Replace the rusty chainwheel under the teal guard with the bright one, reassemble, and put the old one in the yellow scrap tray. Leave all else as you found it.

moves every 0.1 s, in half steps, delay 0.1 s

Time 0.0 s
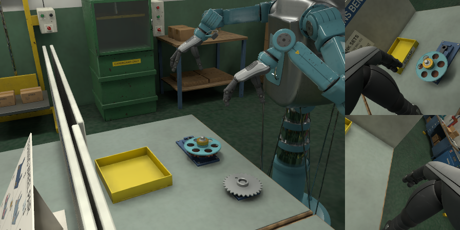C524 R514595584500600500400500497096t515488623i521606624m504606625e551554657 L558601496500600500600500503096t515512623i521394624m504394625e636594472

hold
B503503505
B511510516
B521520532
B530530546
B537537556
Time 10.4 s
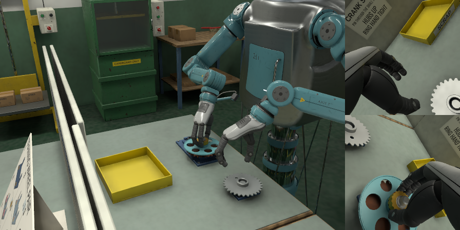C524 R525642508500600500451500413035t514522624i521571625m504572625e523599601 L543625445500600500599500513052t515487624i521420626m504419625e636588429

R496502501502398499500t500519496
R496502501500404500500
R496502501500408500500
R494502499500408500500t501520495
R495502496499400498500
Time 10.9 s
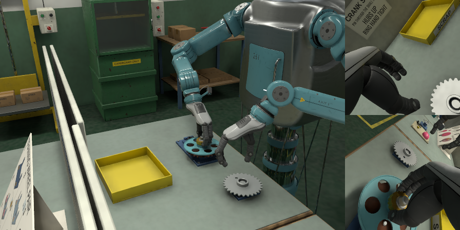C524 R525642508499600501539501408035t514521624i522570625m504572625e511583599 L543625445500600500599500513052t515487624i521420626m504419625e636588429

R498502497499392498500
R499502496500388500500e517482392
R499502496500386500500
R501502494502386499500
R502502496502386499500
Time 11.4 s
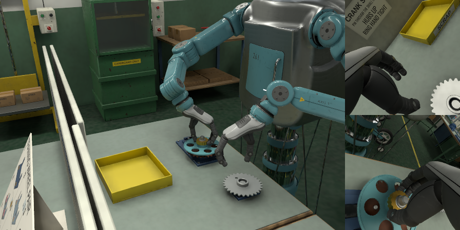C524 R524642508500600499598500480035t516522624i522571625m504572625e514579576 L543625445500600500599500513052t515487624i521420626m504419625e636588429

R502502496501384502500
R503500498501384502500
R505500497501386502500e559476422
R505500497503390501500t498514497i499492498m500496499
R506500498502410499500t499504500i500498500m500499500
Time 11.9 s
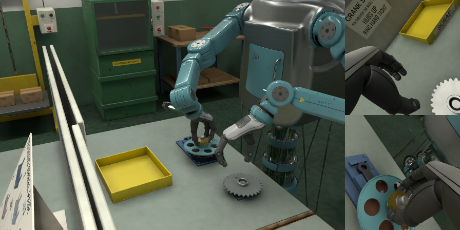C524 R524642508500600499567501574035t516522624i522571625m504572625e528573551 L542625445500600500599500513052t515487624i521420626m504419625e636588429

R504500499502440499500t500499500i500501500m500501500
R501502502500484500500t500499500i500501500m500501500
R498502504501524502500t500499500i500502500m500502500
R498502504500556500500t500498500i500503500m500503500
R499500503500578500500t500494500i500507500m500506500
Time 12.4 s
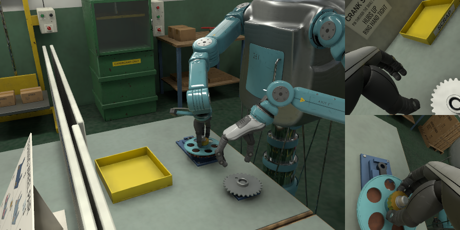C524 R524642508500600500536500593039t517519624i522572625m504573625e531572548 L543625445500600500599500513052t515487624i521420626m504419625e636588429

R499500503500596500500t499493500m500506500
R500500500500608500500t499496500i499505500
R500500500500612500500e441522585
R500500500499614498500
R500500500499614498500t499500500
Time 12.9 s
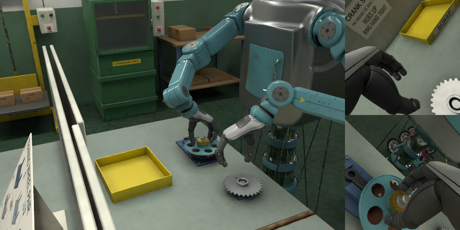C524 R524643508499600500595501531052t516513625i521580625m504580625e521576561 L543625445500600500599500513052t515487624i521420626m504419625e636588429

R501500502499612498500e461528618
R501500502499612498500
R501500502499612498500
R500500500499604498500
R503500501500594500500
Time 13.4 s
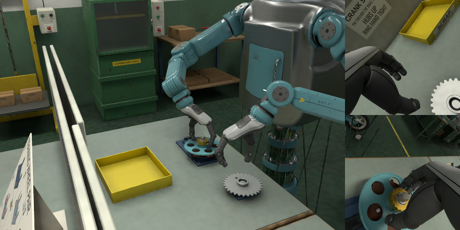C524 R524642509500600501575501434052t515513625i521580625m504580625e512583591 L543625445500600500599500513052t515487624i521420626m504419625e636588429

R503500501500590500500
R503500501497590499500
R504500499497592499500
R502500499500600500500
R498500497500610500500
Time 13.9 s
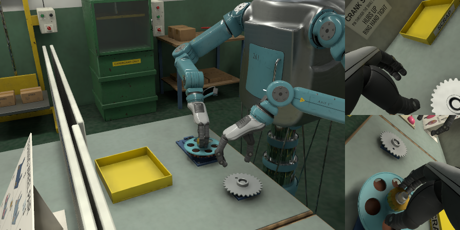C524 R524643509500600500500500400052t515513625i521580625m504580625e514588604 L543625445500600500599500513052t515487624i521420626m504419625e636588429

R498498497498616501500
R497498499498616501500e563560439
R499500498501614502500
R499502498503612501500t500504500i500497500m500497500
R500502500503602501500t500509500i500491500m500491500e562524413
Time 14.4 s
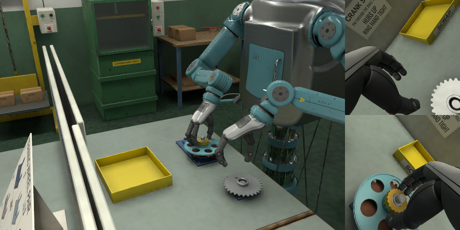C524 R524642508501600499415500448052t515513625i521580625m504580625e530605593 L543625445500600500599500513052t515487624i521420626m504419625e636588429

R501500502503584501500t500502500i500499500m500499500
R503500501501548502500t501508499i500495500m500499500
Rt502514497i500494499m500499499
R500502500503502501500t502521496i500487498m500493499
R498500501
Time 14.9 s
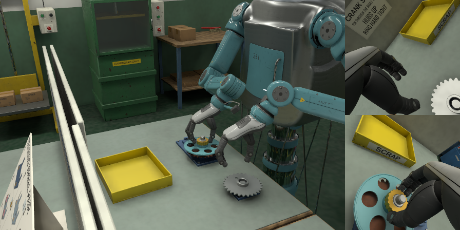C524 R524642508500600499400500505040t515520624i521574625m504576625e541608579 L543625445500600500599500513052t515487624i521420626m504419625e636588429

Rt501518496i499488498m500494499
R497500499500490500500t501518496i499487497
R496500501500454500500
R496500501500414500500e442484572
R498502501500392500500
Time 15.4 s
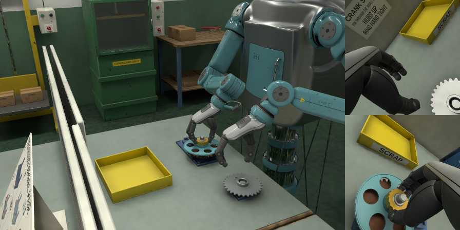C524 R524642508500600500400500492035t515521624i521573625m504570624e539608582 L543625445500600500599500513052t515487624i521420626m504419625e636588429

R498502501500386500500
R500500500502384499500e431446577
R501502502502384499500
R501502502502386499500
R502502503499390498500
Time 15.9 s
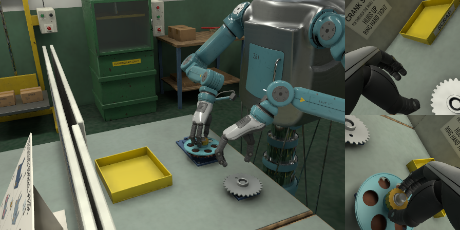C524 R524642508500600501454500411035t515522624i521573625m504571624e521597602 L543625445500600500599500513052t515487624i521420626m504419625e636588429

R501502504499398498500
R499502503501406497500
R498502504502408499500
R499502503500406500500
R499502503500402500500
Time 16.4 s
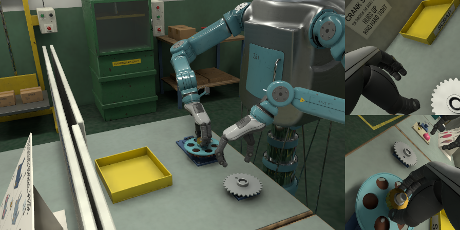C524 R524642508499600501542501409035t515523624i521574625m504571624e511582599 L543625445500600500599500513052t515487624i521420626m504419625e636588429

R499502503502394499500
R499502503502388499500
R499502503502384499500
R498502504500384500500
R499502506500384500500t504516496i500485497m500495499
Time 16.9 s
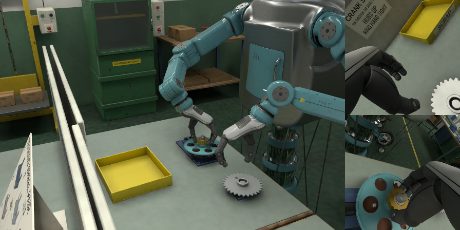C524 R524642508500600500598500482035t513523624i521574625m504572624e515579575 L543625445500600500599500513052t515487624i521420626m504419625e636588429

R499502506501384502500
R496502505501386502500e559470408
R494502506501386502500t504512498i500490499m501497500
R493500504502388503500t501504500i500498500m500499500
R493502504501406502500t500501500i500502500m500501500
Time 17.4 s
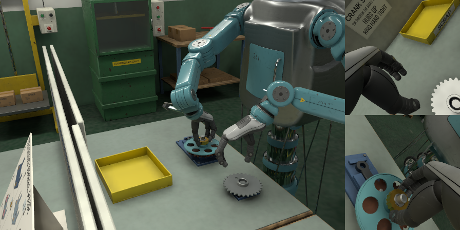C524 R525642508501600499565500576035t513522624i521573625m504571624e529572550 L543625445500600500599500513052t515487624i521420626m504419625e636588429

R493502504501456502500t500500499i500503500m500502500
R497502502500506500500t500500499i500503500m500503500
R498500501500530500500t501500500i500503500m500503500
R498500501500534500500t502495500i500506500m500506500
R500500500500534500500t503493501i500504500m500506500
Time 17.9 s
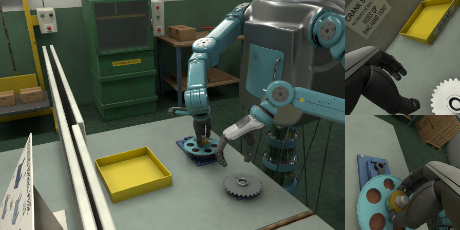C524 R524642508500600500540500591041t512519624i521576625m504574625e531572548 L542625445500600500599500513052t515487624i521420626m504419625e636588429

R500500500500542500500
R500500500500570500500t502497500
R500500500499598498500t501500500m501501501
R498500501499610498500e442522582
R499500503500612500500
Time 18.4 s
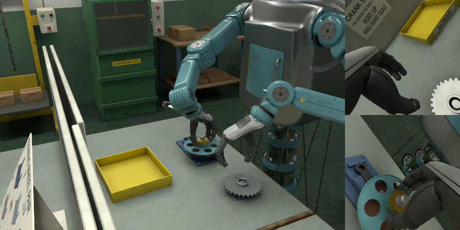C524 R524642508500600500583500556052t515513624i521580625m504580625e525575555 L543625445500600500599500513052t515487624i521420626m504419625e636588429

R501500502500614500500
R502500499499614498500e456528618
R502500499499614498500
R503500501499612498500
R501498502497604499500
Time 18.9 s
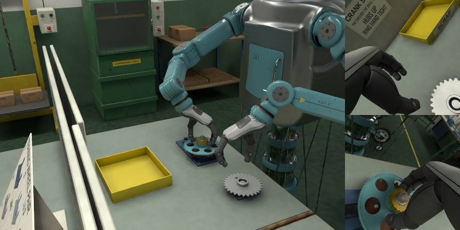C524 R524643508499600501594501466052t515513624i521580625m504580626e513582583 L543625445500600500599500513052t515487624i521420626m504419625e636588429

R501500502497598499500
R503502501497594499500
R503500498499590498500
R503498498499592498500
R502500499500600500500
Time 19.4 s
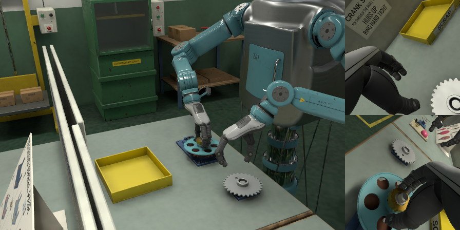C524 R524643509500600501522501402052t515513624i521580625m504580626e513586602 L543625445500600500599500513052t515487624i521420626m504419625e636588429

R499500498500606500500
R499498498498612501500
R497498499499614503500e561560447
R499500498501614502500
R499500498501614502500t500504500i500497500m500496500
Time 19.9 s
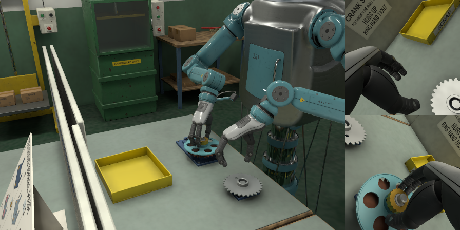C524 R524642509501600500432500427052t515513624i521580625m504580626e525602599 L543625445500600500599500513052t515487624i521420626m504419625e636588429

R500502500503612501500t500509500i500491500m500491500e566530408
R501500502503598501500t500503500i500499500m500499500
R503500501503558501500t500508499i500495499m500498499
Rt502514498i500493499m500498499
Rt502519496i499489498m500494498
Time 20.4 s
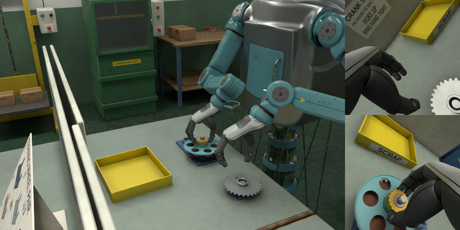C524 R524642508500600499400500504043t515518624i521576625m504576625e540608579 L543625445500600500599500513052t515487624i521420626m504419625e636588429

hold
R498500501500490500500t502519496i499488498m500494499
R497500499500454500500
R497502499500416500500e443484569
R498502501500394500500m500496499
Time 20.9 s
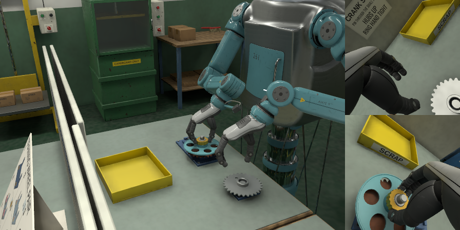C524 R524642508500600500400500492036t515521624i521573625m504571624e539608582 L543625445500600500599500513052t515487624i521420626m504419625e636588429

R498502501502386499500m500497499
R500502500502384499500e434446578
R501502502500384500500
R501504502500386500500
R501504502502390499500t500518495i500487497m500496499
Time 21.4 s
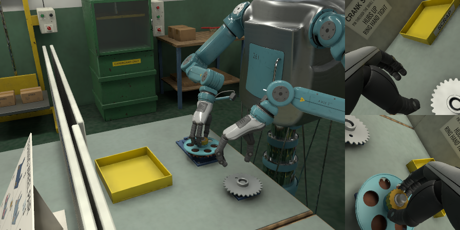C524 R524642508500600500454500411035t516522624i521573625m504571624e521597602 L543625445500600500599500513052t515487624i521420626m504419625e636588429

R501504502501398497500
R499504503501406497500
R499504503502408499500
R498504501502406499500
R499502503502402499500
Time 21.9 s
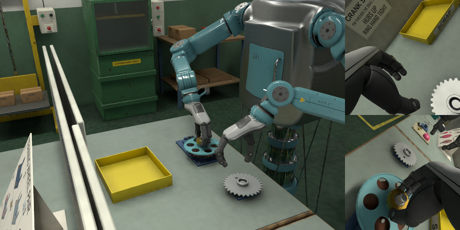C524 R524642508499600500542501409035t515523624i521574625m504572625e511582599 L543625445500600500599500513052t515487624i521420626m504419625e636588429

R499502503500394500500
R499504503500388500500
R499502503502386499500
R499502503503384501500
R499502503501384502500
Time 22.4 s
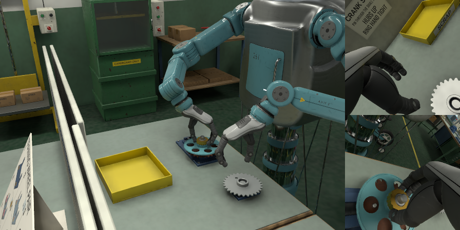C524 R524642508500600499598500482035t514523624i521574625m504572625e514579576 L543625445500600500599500513052t515487624i521420626m504419625e636588429

R499502503501386502500
R498502504501386502500
R498502504501392502500t502512498i500491498m501496499e548478432
R498502504503420501500t501504500i500498500m500499500
R497502502501448502500t501500500i500501500m500501500
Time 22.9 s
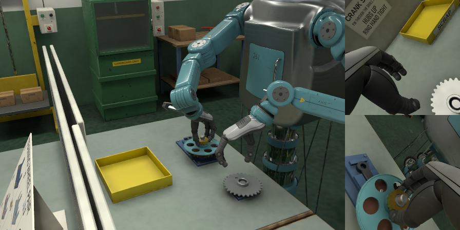C524 R524642508501600499566500575035t513521624i521572625m504572624e528573551 L543625445500600500599500513052t515487624i521420626m504419625e636588429

R497502502501462502500t501500500i500503500m500502500
R497502502501464502500t500499500i500503500m500503500
R500500500500466500500t500499500i500503500m500503500
R502498499500472500500t500495500i500505500m500506500
R502496499500498500500t501494500
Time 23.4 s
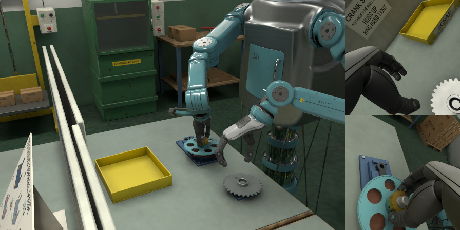C524 R524642508500600500533500595042t513519624i521576625m504575625e531572548 L543625445500600500599500513052t515487624i521420626m504419625e636588429

R502496499500528500500t502495500
R500498500500558500500
R500500500500578500500
R500502500500596500500
R500502500500608500500
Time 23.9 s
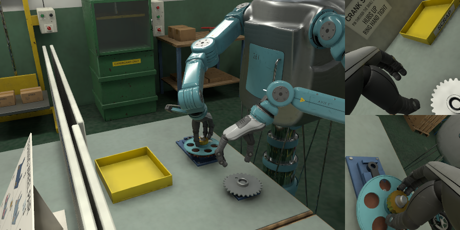C524 R524642508500600500554500584051t515513624i521580625m504580625e529573550 L543625445500600500599500513052t515487624i521420626m504419625e636588429

R498500501499612498500m500501501e436522591
R498500501499614498500
R501498502500614500500
R503498501500614500500
R501500502497612499500e474522619
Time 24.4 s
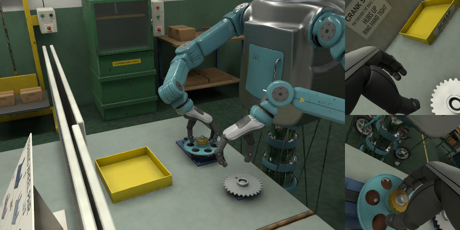C524 R524642508499600501599501490052t515513624i521580625m504581626e516579573 L542625445500600500599500513052t515487624i521420626m504419625e636588429

R500500500497610499500
R501500502497604499500
R503502501499598498500
R504500499499594498500
R504498499499592498500
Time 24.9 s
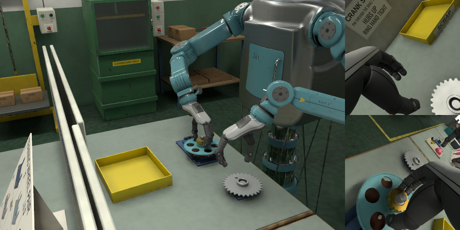C524 R524642509499600501547501412052t515513624i521580625m504581626e512583599 L543625445500600500599500513052t515487624i521420626m504419625e636588429

R503500501499594498500
R499500498500602500500
R498500497498610501500
R498498497499614503500
R499498498501616502500
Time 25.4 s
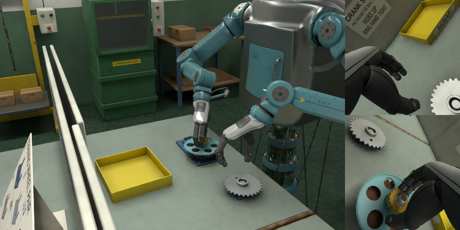C524 R524642509501600501469501405052t515513624i521580625m504581626e520596603 L543625445500600500599500513052t515487624i521420626m504419625e636588429

R500500500501616502500e565550421
R500502500501610502500t500504501i500497501m500496500
R500500500501600502500t500510501i500491501m500490500
R501500502503580501500t500503500i500499500m500499499
R503502501503544501500i500498500m500499500
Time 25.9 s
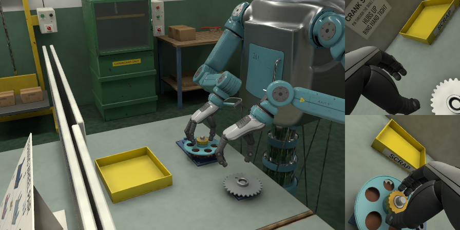C524 R524642508500600499401500485046t515516625i521577626m504577626e537608583 L543625445500600500599500513052t515487624i521420626m504419625e636588429

Rt500499500i500496500m500496500
R500500500500502500500t501506499i500495499m500497500
Rt501514498i500491498m500495499
Rt500501500i500499500m500497500
R500500500501490502500t500505500i500495500m500498500
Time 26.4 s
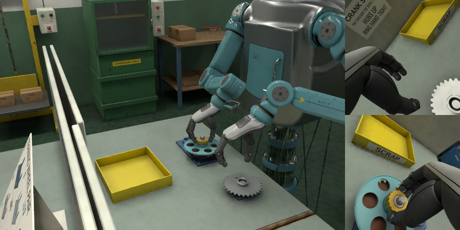C524 R524642508500600499400500505038t515519624i521572625m504572625e541609578 L543625445500600500599500513052t515487624i521420626m504419625e636588429

R497500499500454500500t501512498i500490498m500496499e465490538
R499502498500416500500t502521495i500485496m501495498
R500500500500394500500
R501500502500388500500t502521495i499486497m500494499e431460587
R500500500500386500500
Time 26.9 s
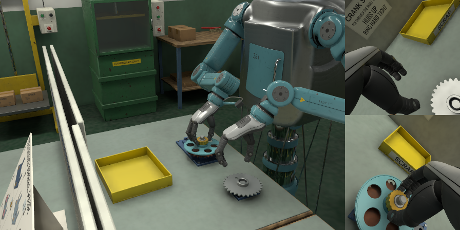C524 R524642508500600500411500455035t515520624i522571625m504570625e531606590 L543625445500600500599500513052t515487624i521420626m504419625e636588429

R501500502502386499500
R501502502501386497500
R501502502501390497500
R499502503499398498500
R497502502499406498500t500519496i500484496m501494498e462436475
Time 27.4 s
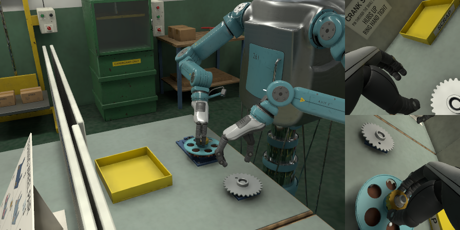C524 R524642508500600501493501400035t516521624i521572626m503570625e515590604 L543625445500600500599500513052t515487624i521420626m504419625e636588429

R497502502502410499500
R497502502503410501500
R497502502500412500500
R497502502499430498500
R497502502502450499500
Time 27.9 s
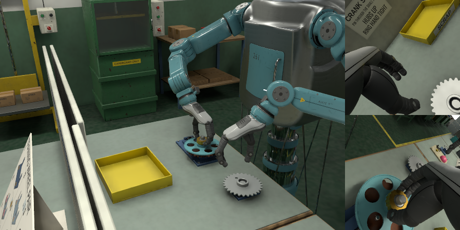C524 R524642508500600500569500427035t516521624i522572626m504570625e510580593 L543625445500600500599500513052t515487624i521420626m504419625e636588429

R497502502503458501500
R497502502501460502500
R497502502500462500500
R497502502501458502500
R497502502501432502500e518480426
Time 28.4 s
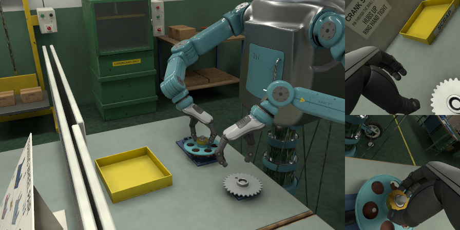C524 R524642508500600499592499460035t515521624i522572626m504570625e512580583 L543625445500600500599500513052t515487624i521420626m504419625e636588429

R497502502501402502500
R497502502501388502500
R498502501501386502500
R498502501501386502500
R498502501502386503500t501514497i499488497m500495498
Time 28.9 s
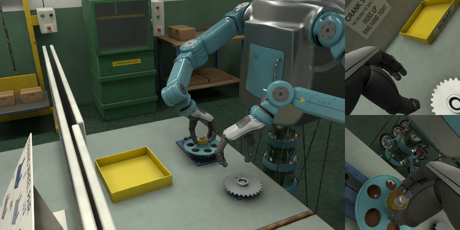C524 R524642508501600499591500542035t515521624i521571625m504570625e522574559 L543625445500600500599500513052t515487624i521420626m504419625e636588429

R497502502502390503500t500505499i500496499m500498499
R498502501501406502500t500499500i500501500m500501500
R497500499501480502500i500502500m500502500
R497500499501558502500t500499500i500502500m500503500
R498502501500600500500t500498500i500502500m500503500
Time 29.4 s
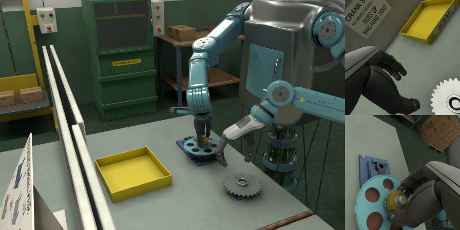C524 R524641508500600500538500593039t514519624i521573625m504572625e531572548 L543625445500600500599500513052t515487624i521420626m504419625e636588429

R500502500499610498500t501495500i500506500m500506500e450512555
R500500500500612500500t501495500i500507500m500507500
R500500500500614500500
R503500501499614498500i500502500m500502500
R501500502499614498500e455526619
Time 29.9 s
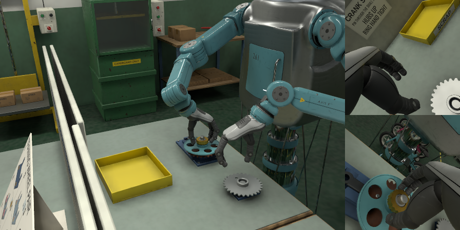C524 R524642508499600500598501520051t515514624i521580625m504580625e519577564 L543625445500600500599500513052t515487624i521420626m504419625e636588429

R500500500499614498500
R500498500499612498500
R503500501497604499500
R503500501498598501500
R503500501499594498500
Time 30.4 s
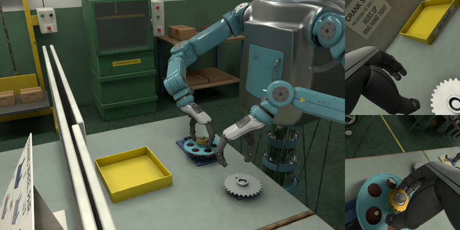C524 R524642508499600501568501427052t515514624i521580625m504580625e511582593 L543625445500600500599500513052t515487624i521420626m504419625e636588429

R504500499499592498500
R504500499499592498500
R502498499499598498500
R499500498498606501500
R496500498498612501500
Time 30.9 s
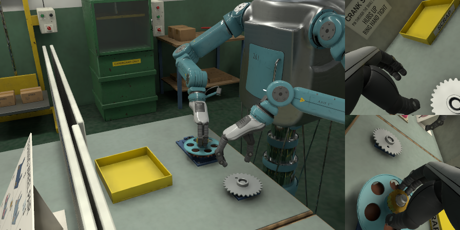C524 R524642509501600501489501401052t515514624i521580625m504580625e515589604 L543625445500600500599500513052t515487624i521420626m504419625e636588429

R497498499498614501500e558562449
R499500498501614502500
R499500498501614502500t500503500i500497500m500497500
R500500500503612501500t500509500i500492500m500492500e566532408
R501500502503600501500t500502500i500499500m501500500
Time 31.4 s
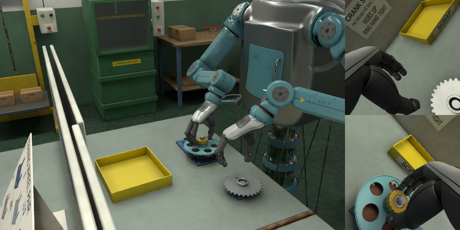C524 R524642508500600499409500458051t515514624i521580625m504580625e531605590 L543625445500600500599500513052t515487624i521420626m504419625e636588429

R503502501503562501500t500508499i500495499m501498500
R503502501503524501500t502514497i499493498m500498499
Rt502521496i499487498m500493499
hold
R498500501500492500500t501518496i500488498m500495499
